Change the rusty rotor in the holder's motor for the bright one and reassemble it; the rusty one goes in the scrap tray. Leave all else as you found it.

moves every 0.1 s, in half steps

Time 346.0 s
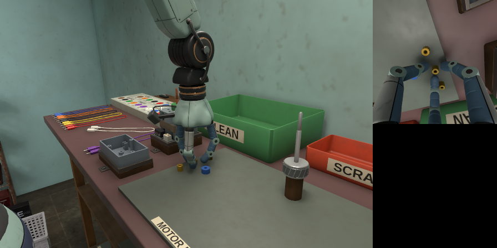C518 R504569394500600501526499597026t500479647i518511647m481510646e467434362

R500484500
R501466503500506500500
R502448512499530502500
R504440526499560506500
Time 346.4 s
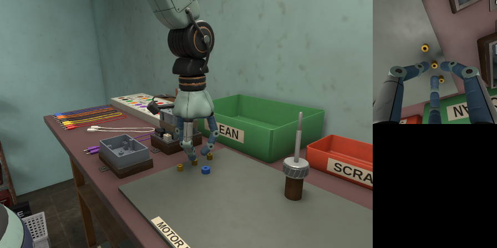C518 R504562395499600501535500594026t500479647i518511647m481510646e464431360

R506448537499584508500
R506464542497596507500
R505470544496600509500
R505472544493604510500
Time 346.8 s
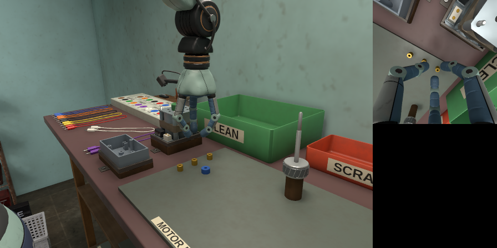C518 R505553404494600501586505550026t500479647i518511647m481510646e462430361

R505474544492602509500
R505476544492602509500
R505474544490602509500
R505474544487604510500
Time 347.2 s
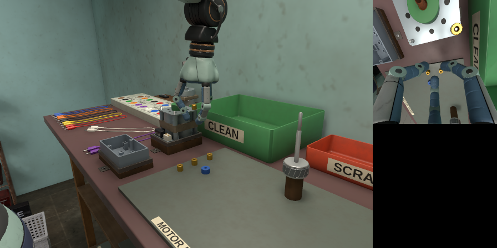C518 R506547413487599502596513477026t500479647i518511647m481510646e464433364

R507474544486604511500
R507474544484602511500
R505474544482602512500
R505474544480600511500
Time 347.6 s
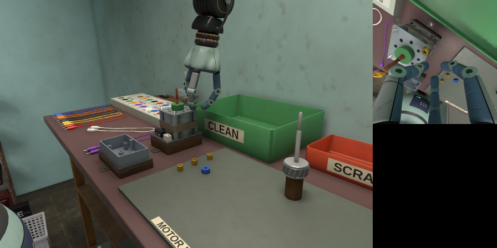C518 R507541423480598502551513415026t500479647i518511647m481510646e466437368

R504478541481594509500
R504484537481588509500
R500500526486562507500
R495514515491536505500
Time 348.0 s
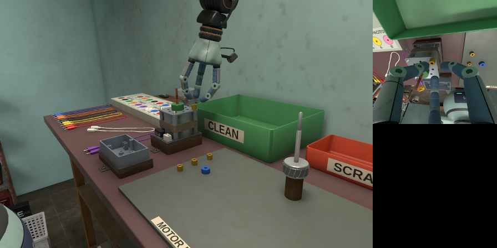C518 R507538430475597503493502400026t500479647i518511647m481510646e468442372

R496512509497516503500
hold
hold
hold
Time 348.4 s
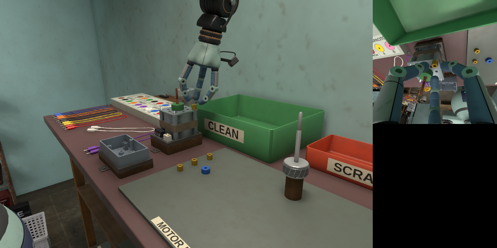C518 R507539432473596504486500401026t500479647i518511647m481510646e468443373

R498510499496514500500
R496522500491530500500t500505500i496498500m504498500
R495524502490542498500
R493518501488546493500t500505500i496497500
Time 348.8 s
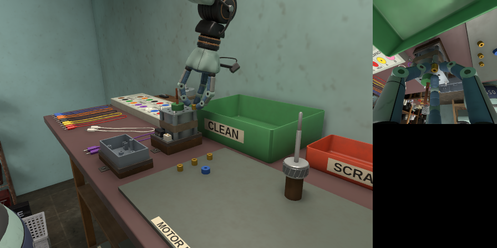C518 R506543432475597504463494407019t500483647i515509647m484509646e468444373

R496508500488546488500t500505500i496497500m504498500
R496502500490540487500t500505500i496497500m504498500
R497500501495522491500t500505500i495498500
R500500500497508497500t500500499i495498500m504498500
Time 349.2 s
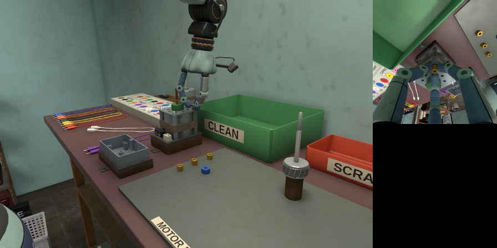C518 R505544432483598503442492419011t500486647i512507647m488507646e466441373

Rt500500499i499500499m504498500
Rt500504498i497498498m502499499
R500500500502492501500t500508497i493496496m506497496
R500500500509452500500t500512496i489493494m510494494
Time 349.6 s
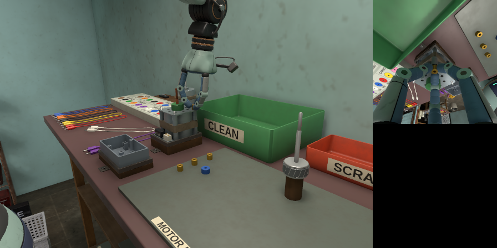C518 R506544432482598503447493416010t500487647i511507647m489506646e466441373

R500500500516408498500t500509496i491494495m508495495
R500500500519386497500i491493495
R500500500519386497500t500510495i491492494m509494494
R500500500520382498500t500511495i490491493m510494494
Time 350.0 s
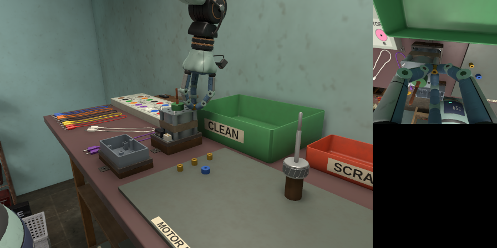C518 R506544432483599502526506404008t500487647i510507646m489506646e466441373

R500500500520382498500i489491493m511494494
R500500500520384498500
R499500502520384498500i490491494
R499500502520384498500
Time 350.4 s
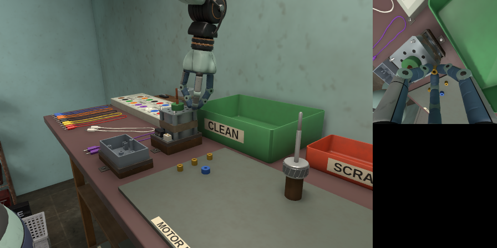C518 R506544432484599503590516460008t500487647i509507646m490506646e465441373

R499500502520384498500
R499500502520384498500
R497500501520384498500i491489493
R498500499520382498500
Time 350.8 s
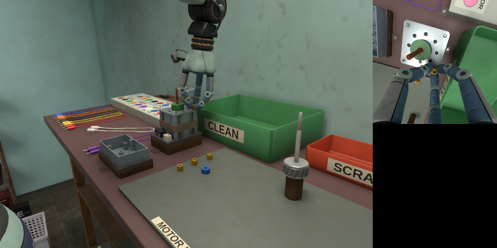C518 R506544432484599504588513545008t500487647i509507646m490506645e465441373

R498500499518384499500
R497500501518384499500
R497500501520384498500
R498500499520384498500
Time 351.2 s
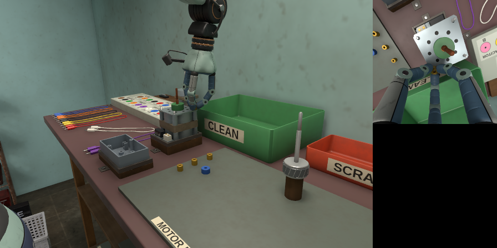C518 R506544432483599503522500598008t500487647i510506646m490506645e466441373

R498500499520384498500
R498500499520382498500
R498500499520386498500
R498502499520382498500
